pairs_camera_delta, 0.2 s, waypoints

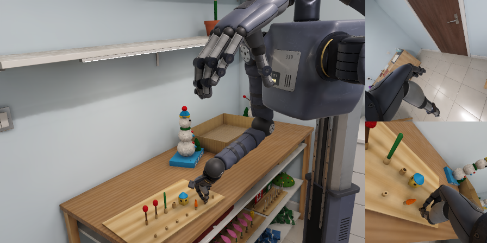R 91 325 1258, 22 89 41, -55 -23 80, 0, tips 15 37 124, 16 57 124, 7 44 71, -10 41 63, -21 39 57. L 83 -58 467, 5 95 31, 95 -14 29, 96, tips 15 12 123, 21 -106 124, 4 -106 125, -13 -107 122, -28 -104 102. Camera 1489, -5 -95 -30

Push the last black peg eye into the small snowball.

R: position x=-1 y=-14 z=-3 rotation rx=-0.3 ry=+0.0 rz=+0.1 grip=+1 thumb thumb_x=+2 thumb_y=+17 thumb_z=-7 index index_x=+3 index_y=-15 index_z=-6 middle middle_x=+0 middle_y=+0 middle_z=-3 ring ring_x=+0 ring_y=+0 ring_z=-2 little little_x=+1 little_y=+0 little_z=-2 | L: position x=+0 y=+0 z=+0
